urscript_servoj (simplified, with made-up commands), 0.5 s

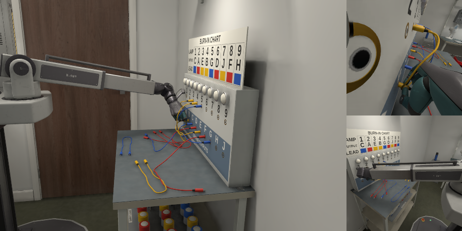R joints -18 79 277 -46 -78 135, 847 105 91, 47 -7 -88, -14 -99 0, 0, tips 14 39 104, 19 57 104, 7 32 69, -7 29 63, -17 31 56. Torso joints 700. Base. Camera 398 -1246 469, 26 94 -23, 97 -26 2
servoj([-0.3143, 1.3854, 0.277, -0.8045, -1.3680, 2.3628])
rq_move(255)
set_thumb([0.014, 0.039, 0.104])
set_index([0.019, 0.057, 0.104])
set_middle([0.007, 0.032, 0.069])
set_ring([-0.007, 0.029, 0.063])
set_little([-0.017, 0.031, 0.056])
set_torso([0.700])
set_base([0.000, 0.000, 0.0000])

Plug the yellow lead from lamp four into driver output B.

servoj([-0.3113, 1.3843, 0.279, -0.8047, -1.3640, 2.3590])
set_thumb([0.021, 0.060, 0.088])
set_index([0.023, 0.038, 0.088])
set_middle([0.007, 0.032, 0.070])
set_ring([-0.008, 0.029, 0.063])
set_little([-0.016, 0.031, 0.056])
set_base([0.000, 0.000, -0.0001])
